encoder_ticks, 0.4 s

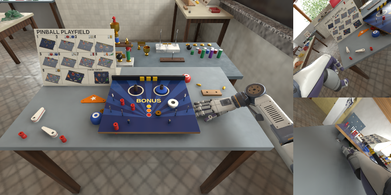R joints 16 52 -5 74 103 -87 -90, 490 -410 761, 13 24 -96, 17 95 26, 31, tips 57 103 74, 27 144 96, 3 155 99, -17 145 97, -40 123 85. L joints 52 118 -47 128 101 -49 12, 377 439 1007, 0 0 -100, -99 11 0, 15, tips 16 -26 124, 15 -68 126, 6 -44 74, -10 -40 66, -21 -39 60. Torso joints 615. Base. Head -13 44. Camera 129 -17 1331, 70 -16 -69, -22 -98 0
2233,2637,1996,2895,3216,1057,1021,31,57,103,74,27,144,96,3,155,99,-17,145,97,-40,123,85,2636,3395,1515,3503,3200,1487,2186,15,16,-26,124,15,-68,126,6,-44,74,-10,-40,66,-21,-39,60,615,0,0,2048,1904,2549

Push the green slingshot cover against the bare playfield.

2251,2711,1991,2813,3201,1014,933,16,56,103,74,26,142,98,5,142,113,-17,145,98,-40,123,86,2634,3392,1519,3503,3198,1484,2190,15,15,-26,124,15,-68,126,6,-44,74,-10,-40,65,-21,-39,60,615,0,0,2048,1904,2549
